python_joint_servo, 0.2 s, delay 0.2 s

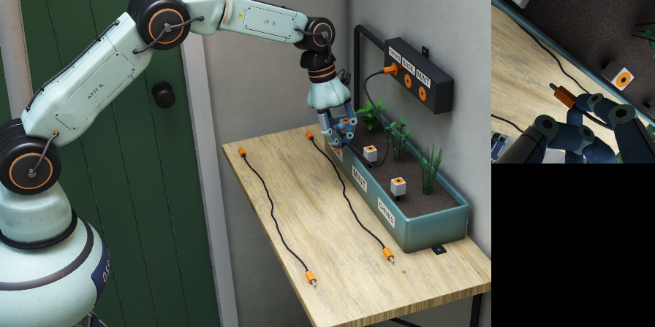R joints -20 42 67 -19 60 96, 622 164 141, 18 -19 -97, 37 -90 24, 17, tips 0 28 100, 10 7 149, -8 6 148. Torso joints 291. Camera 403 -1213 985, 0 84 -54, 99 -6 -8
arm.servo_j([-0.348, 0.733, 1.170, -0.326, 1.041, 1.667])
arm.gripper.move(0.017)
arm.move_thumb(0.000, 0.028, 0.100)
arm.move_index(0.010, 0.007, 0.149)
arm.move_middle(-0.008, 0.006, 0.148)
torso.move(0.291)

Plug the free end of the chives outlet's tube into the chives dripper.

arm.servo_j([-0.365, 0.650, 1.371, -0.864, 0.877, 1.822])
arm.gripper.move(0.002)
arm.move_index(0.000, 0.006, 0.145)
arm.move_middle(0.004, 0.005, 0.142)
